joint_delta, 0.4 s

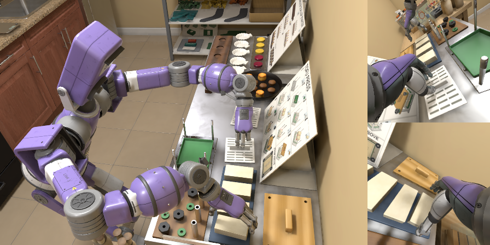R joints 136 46 -106 93 -113 63 -119, 641 -215 67, -1 0 -100, 99 -11 -1, 96, tips 15 -18 120, 21 111 121, 4 112 122, -12 112 119. L joints 118 32 -76 57 112 -78 -60, 631 134 61, 0 0 -100, -11 99 0, 26, tips 15 -26 124, 23 -68 126, 6 -67 125, -10 -40 66. Torso joints 337. Base. Camera 705 -759 936, -24 72 -65, 97 23 -10

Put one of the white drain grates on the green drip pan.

Rt500499500i500500500m500500500r500500500 L466505502507487528490496t500497500i500504500m500503500r500500500
